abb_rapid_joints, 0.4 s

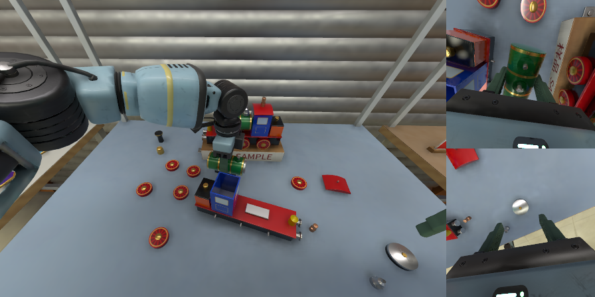R joints 135 93 -89 132 -81 100 -125, 341 -417 130, 0 1 -100, -26 -96 -1, 74. L joints 137 6 -111 74 113 -78 139, 552 6 74, -7 0 -100, 97 -23 -7, 54. Torso joints 323. Base. Camera 223 3 449, 73 3 -69, 4 -100 0
T_ROB_R: MoveAbsJ [135.0,93.2,-89.1,131.7,-81.4,100.0,-125.4], vmax, fine, tool0;
T_ROB_R: g_MoveTo 74.2;
T_ROB_L: MoveAbsJ [136.6,6.4,-110.7,74.3,112.7,-77.8,138.9], vmax, fine, tool0;
T_ROB_L: g_MoveTo 54.1;
Set_torso [323.3];
Set_base [0.0,0.0,0.0];

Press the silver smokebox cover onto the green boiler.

T_ROB_R: MoveAbsJ [134.3,94.7,-103.7,133.6,-91.9,88.8,-125.8], vmax, fine, tool0;
T_ROB_R: g_MoveTo 74.3;
T_ROB_L: MoveAbsJ [141.3,23.2,-103.0,89.0,120.3,-71.0,143.1], vmax, fine, tool0;
T_ROB_L: g_MoveTo 44.2;
